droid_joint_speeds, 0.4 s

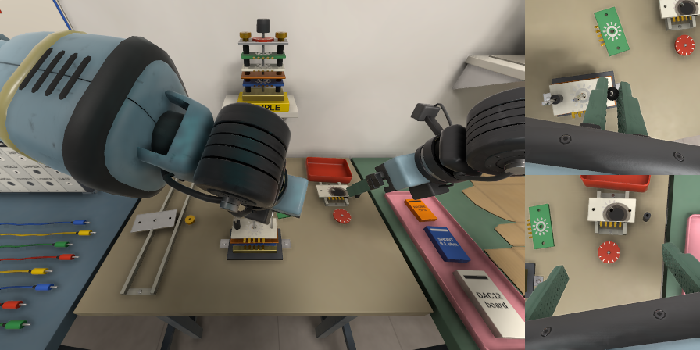R joints 148 62 -106 130 -100 70 54, 493 -241 158, 48 12 -87, 27 -96 1, 108. L joints 145 16 -98 121 -101 74 89, 445 -20 160, 47 -17 -87, -34 -94 1, 13. Torso joints 347. Base. Head 0 43. Camera 217 0 443, 73 0 -68, 0 -100 0

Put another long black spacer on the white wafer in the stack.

[0.00, 0.00, 0.00, 0.00, 0.00, 0.00, 0.00, 0.02, -0.12, -0.05, -0.18, 0.04, -0.25, -0.09, 0.15, 1.00, 0.000, 0.000, 0.000, 0.000, 0.00, 0.00]
